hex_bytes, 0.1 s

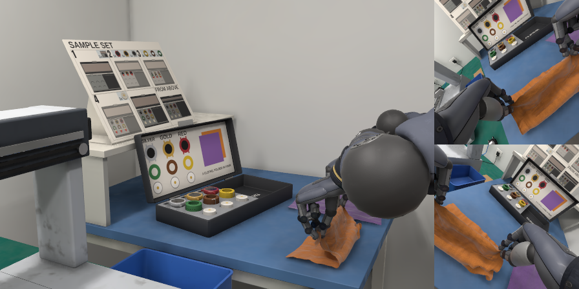R 299 361 1065, -5 100 -6, -93 -2 37, 0, tips 15 41 125, 25 51 126, 3 46 125, -10 43 56, -22 42 51. L 207 362 882, 3 100 7, 79 2 -61, 0, tips 16 -41 125, 25 -52 126, 2 -47 126, -10 -43 56, -22 -42 51. Base. Camera 432, 0 20 98, 100 0 0

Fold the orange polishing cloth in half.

80B7CF79E800800800FF3800800800800800800800800800800800800800800800813821799800800800FFB800800800800800800800800800800800800800800800800800800
